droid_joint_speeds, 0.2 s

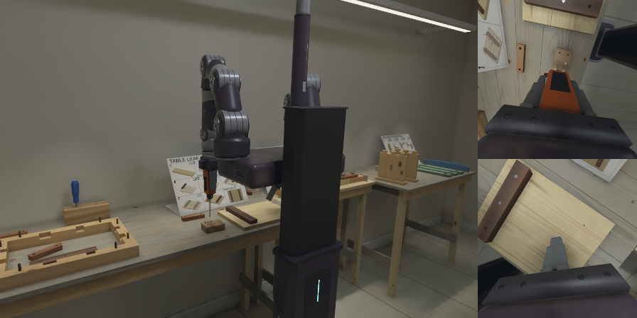R joints 24 23 82 75 113 25 -1, 343 -219 904, 29 29 -91, 71 -71 0, 0. L joints -12 25 29 122 21 2 81, 325 130 1024, 1 -2 -100, -100 1 -1, 46. Torso joints 886. Base. Camera -877 774 1414, 82 -54 -20, -55 -84 2

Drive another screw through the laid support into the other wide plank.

[0.00, 0.00, 0.00, 0.00, 0.00, 0.00, 0.00, 1.00, -0.01, 0.00, 0.02, -0.01, 0.01, 0.00, 0.00, 0.61, 0.000, 0.000, 0.000, 0.00]
